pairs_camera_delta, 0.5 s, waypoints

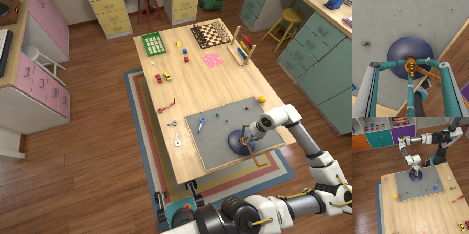R 421 138 878, 2 45 89, 32 84 -43, 32, tips 0 -21 199, 20 12 199, -20 12 199. Base. Camera 926, -1 -42 -91

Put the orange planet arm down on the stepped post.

position x=+0 y=+6 z=+13 rotation rx=+0.1 ry=+0.0 rz=+0.0 grip=-14 thumb thumb_x=+0 thumb_y=+3 thumb_z=-1 index index_x=-5 index_y=-2 index_z=-1 middle middle_x=+5 middle_y=-2 middle_z=-1 | base forward=+0 left=+0 turn_left=+0.0
